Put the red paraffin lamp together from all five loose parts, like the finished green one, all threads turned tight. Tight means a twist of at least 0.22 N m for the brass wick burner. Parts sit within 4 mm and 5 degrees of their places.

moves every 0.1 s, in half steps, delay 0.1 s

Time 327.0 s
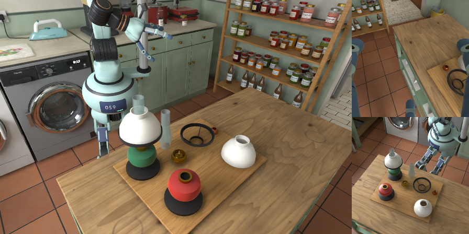C536 R487568479585547524502543410142t500418647i571541647m429541647e409502539

hold
B503499505
B512497517
B523495533
B533493548
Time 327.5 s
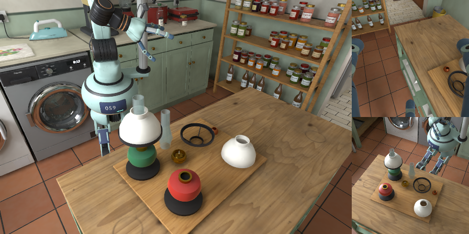C536 R489568479584547528506542410142t500418647i571541647m429541647e409502534

B542491560
B547490567
B547490568
B544491565
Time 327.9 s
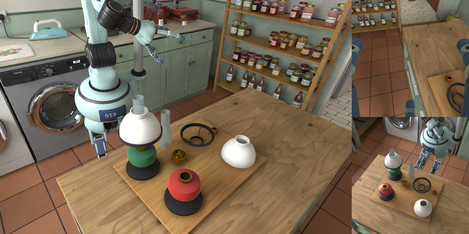C536 R499568473577547544524543413142t500418647i571541647m429541647e409502513

B539493557
B531494545
B521495531
B509498514
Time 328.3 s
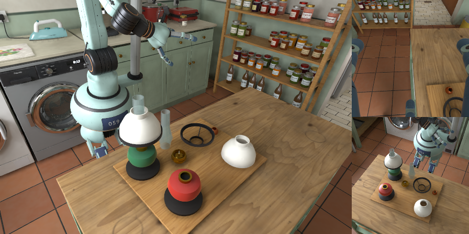C536 R507568471569547555536543417142t500418647i571541647m429541647e412502498

hold
hold
hold
hold
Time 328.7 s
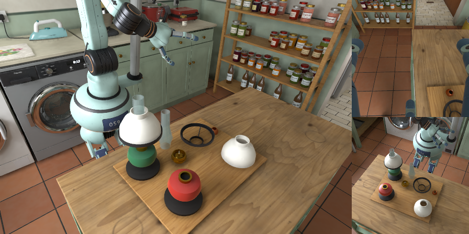C536 R507568472569547555536542417142t500418647i571541647m429541647e412502498

hold
hold
R491518491499506516500t500503500i497498500m503498500
R486540475498512534500t500512500i490494500m510494500
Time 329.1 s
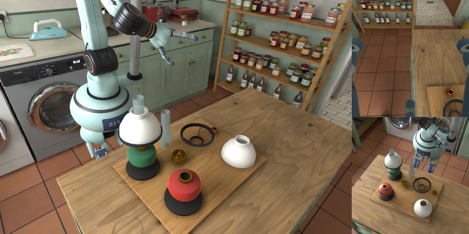C536 R506570471568550553533544416142t500419647i570540647m430540647e412502498

R489554452494522549500i490494500m510494500
R494562430489530558500t500510499i491495499m509495499
R505556412486534555500t500506500i491495500m509495500
R515548400483536548500t500505500i490495500m510495500
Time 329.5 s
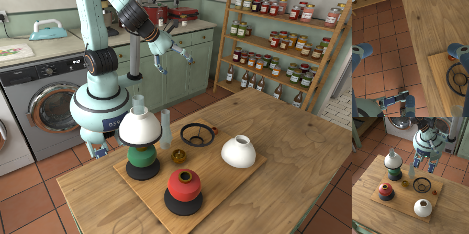C536 R504583457551577538498545411116t500433647i557533647m443533647e416501491

R525538393480538538500t500505500i490494500m510494500
R532532393479536532500t500507500i490494500m510494500
R533528392477534526500t500508500i490494500m510494500
R534526394476534520500t500508500i496498500m504498500
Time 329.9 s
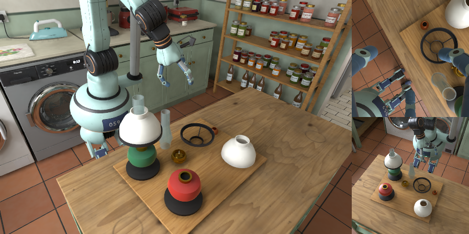C536 R509591433536592514465527410092t500441647i545526647m455526647e427502480

R533528392476536515500t500508500i496498500m504498500
R532532393475536514500t500509500
R528540399475536512500t500499500i495497499m505497499
R520548405474538510500t500512499i480488496m520488496
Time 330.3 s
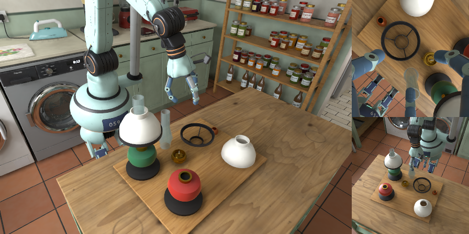C536 R516599409525596489440507420080t500450647i540523647m460523647e439506469

R508560417474538510500t500505499i495497499m505497499
R496570429476540511500t500517497i487493497m513493497
R486574447478538510500t500497501i510506502m489506502
R479570468480532509500t500495501
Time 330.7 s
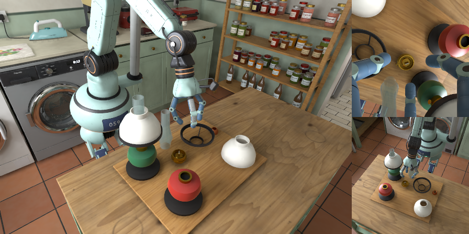C536 R515613392511594468420489441055t500461645i529517645m471517645e449511461

R475566483482526508500i511506502m489506502
R474562492485522507500
R479554499491516504500
R487544500495510503500
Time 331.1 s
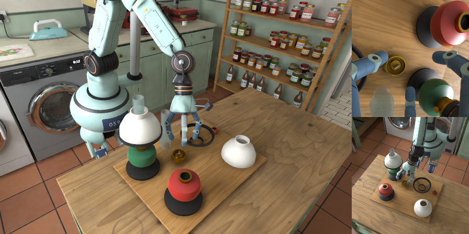C536 R509626390500590457412480456076t500454647i540523647m460523647e455515458

R494524501
R496508502498502501500
hold
hold
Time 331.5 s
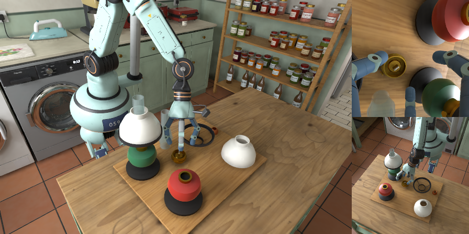C536 R508629390499590456412478459076t500454647i540523647m460523647e456516457

R496514500501500502500
R491526500
R493532499
R497534499
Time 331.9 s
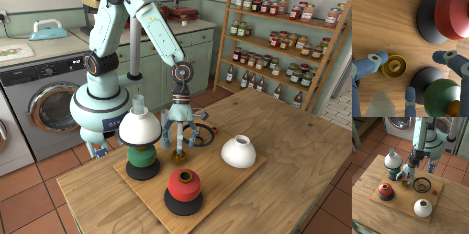C536 R507634390498590456412478459076t500454647i540523647m460523647e458517455

R498534501
R500534500
R500532500
R500528500
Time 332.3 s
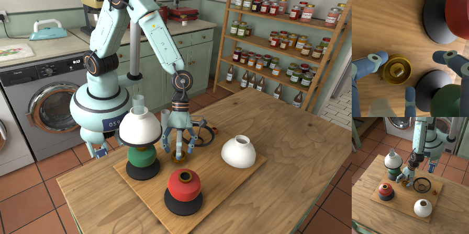C536 R507642390498590456412478459076t500454647i540523647m460523647e461520453

R500516500
hold
hold
hold
Rt500512500m511494500
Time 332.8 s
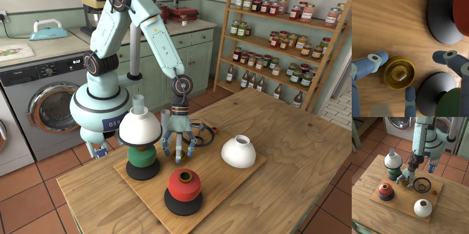C536 R507644390498590456412478458076t500454647i540523647m460523647e462521452

hold
hold
Rt500506500
Rt500508499m506495499
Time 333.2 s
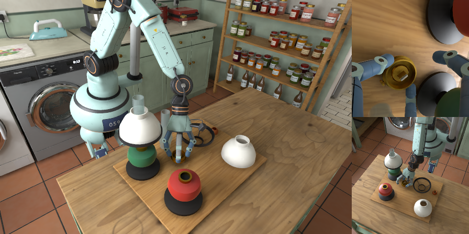C536 R507644390498590456412478458064t500464647i540523647m468520647e462521452

Rt500510499m508493498
Rt500510498m510490497
Rt500509497m511488496
Rm510486496
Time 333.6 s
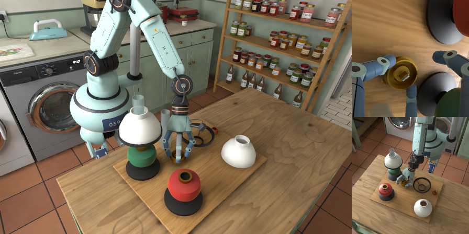C536 R507644390498590456412478458062t500467647i540523647m468521648e462521452

Rt500508496m509484496
hold
hold
R500496500
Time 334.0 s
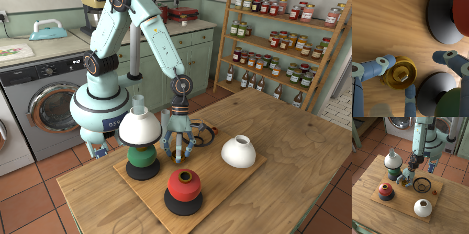C536 R507644390498590456412478458063t500466646i540523647m467518648e462521452

R500490500
R500480500
R500472500
R500466500
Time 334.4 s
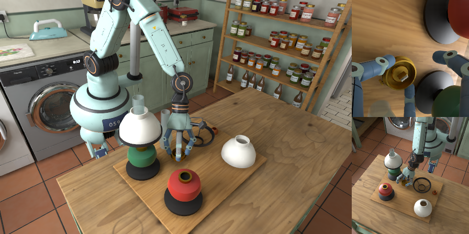C536 R507640390498590456412478458063t500466646i540523647m466518648e460520453

R500466500
R500478500
hold
hold
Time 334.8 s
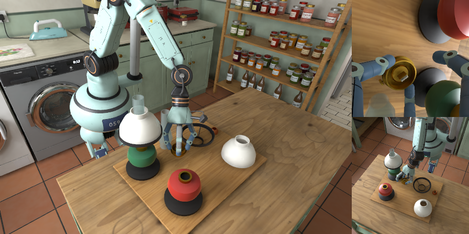C536 R507635390498590456412478458063t500466646i540523647m466518648e458518455

hold
R505478496501500502500
R511456486499498503500
R526450466496494506500
R540450444495490509500
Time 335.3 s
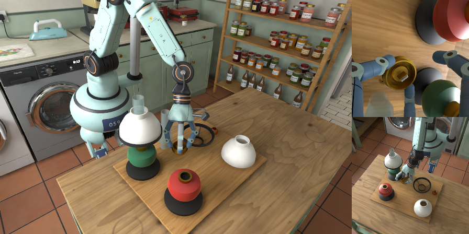C536 R508629387497590456413476457063t500466646i540523647m466518648e457517455

R542450434496488506500
R537448432496486502500
R522442428497480499500
R505442425500474496500
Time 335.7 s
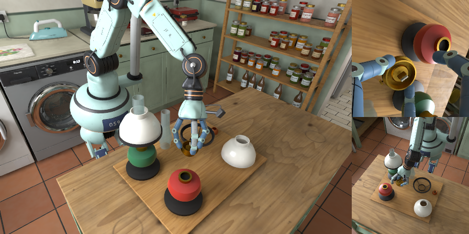C536 R517618373498589454418472449063t500465646i540523647m466518648e459520451

R491454425501474493500
R481470431502474495500
R477488436503476496500
R475502441501478497500
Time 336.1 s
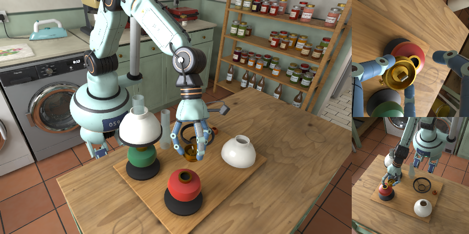C536 R515610357511590457429477434063t500466646i540523647m466518648e456522445

R481518458502482499500
R488526475500490500500
R495518489500496500500
R498506496
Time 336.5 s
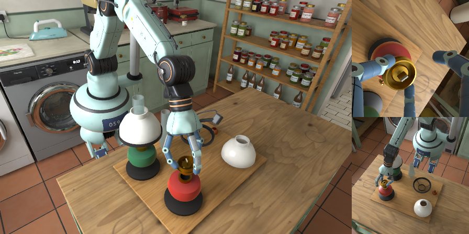C536 R512614349516590459436478426063t500466646i540523647m466518648e455524441

hold
hold
hold
R498504501
R496506502
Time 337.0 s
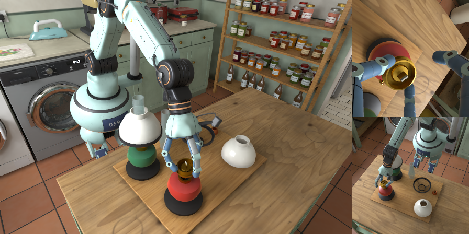C536 R512614349516590459436478426063t500466646i540523647m466518648e455524441

R496508502
R498508501
R500508500
R500508500
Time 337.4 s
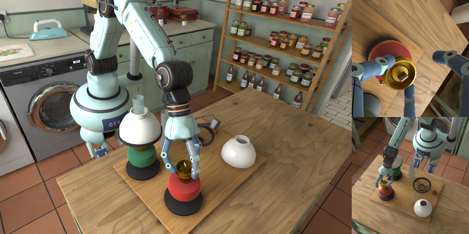C536 R511616349516590460436478426063t500466646i540523647m466518648e455525440

R500508500
R500508500
R500500500t500502501m507500498
Rt500503502m510500497
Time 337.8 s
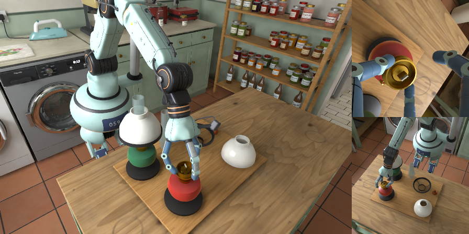C536 R511617350516590460436478426063t500464646i540523647m468518647e455525440

R499498498t500505502m512499497
Rt500509500m511496496
Rt500511497m509493497
Rt500513494m505489498
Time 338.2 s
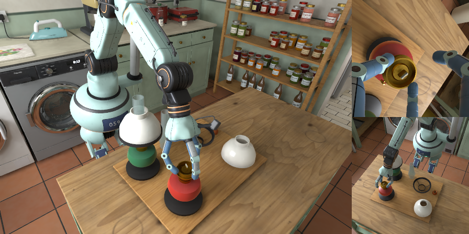C536 R511617350516590460436478426061t500464649i540523647m474520646e455525440

hold
R497498499t500502498m496495501
R497496499t500503499m496492500
R498498501m497489499
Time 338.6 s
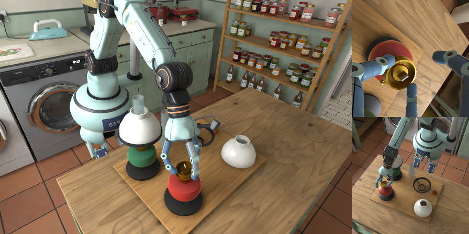C536 R511616349516590460436478426063t500464646i540523647m468519647e455525440

R500502500t500505499m502488498
R501506502t500507499m507489497
R500500500t500509499m513491497
hold
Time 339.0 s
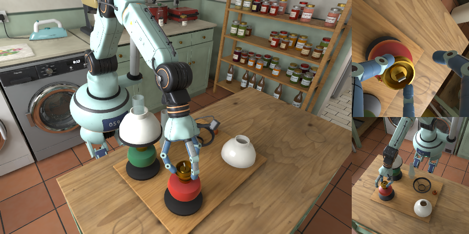C536 R511616350516590460436478426064t500464647i540523647m466516647e455525440

hold
hold
hold
hold
R503498501t500502499m503500499
